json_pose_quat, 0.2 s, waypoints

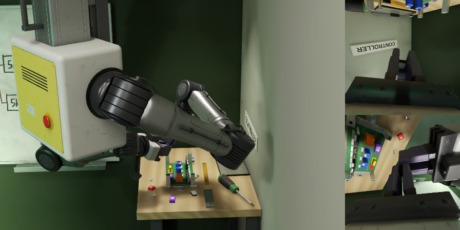R 393 78 175, -38 19 -90, -92 -10 37, 7. L 371 78 145, 93 10 -37, -2 98 21, 15. Base. Camera -624 -1296 884, 56 75 -34, 80 -61 -2
{"right": {"position": [0.393, 0.078, 0.175], "rotation": [0.063, 0.710, -0.669, -0.211], "gripper": 0.007}, "left": {"position": [0.371, 0.078, 0.145], "rotation": [0.555, 0.051, 0.825, 0.093], "gripper": 0.015}, "base": [0.000, 0.000, 0.000]}

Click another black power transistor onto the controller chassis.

{"right": {"position": [0.392, 0.078, 0.175], "gripper": 0.000}, "left": {"position": [0.371, 0.078, 0.144], "rotation": [0.554, 0.051, 0.826, 0.093], "gripper": 0.027}}
